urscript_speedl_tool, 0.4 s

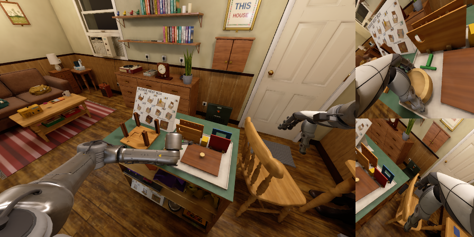R 431 332 315, 0 100 0, 20 0 98, 104, tips 9 -10 133, 25 112 135, 7 113 135, -11 113 131. L -30 616 476, 0 100 0, 25 0 -97, 95, tips 9 8 134, 25 -102 135, 6 -105 135, -12 -101 132. Base. Head 11 37. Camera 677, 0 61 79, 100 0 0

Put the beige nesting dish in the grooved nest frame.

speedl(in_tool([0.000, 0.000, 0.000, 0.00, 0.00, 0.00]), a=5) # right
rq_move(0) # right
set_thumb([0.000, 0.000, 0.000]) # right
set_index([0.000, 0.000, 0.000]) # right
set_middle([0.000, 0.000, 0.000]) # right
set_ring([0.000, 0.000, 0.000]) # right
speedl(in_tool([-0.001, -0.002, -0.031, 0.00, 0.00, 0.00]), a=5) # left
rq_move(57) # left
set_thumb([0.000, 0.000, 0.000]) # left
set_index([0.000, 0.000, 0.000]) # left
set_middle([0.000, 0.000, 0.000]) # left
set_ring([0.002, 0.003, 0.000]) # left
set_base([0.000, 0.000, 0.000])
set_head([0.00, 0.00])
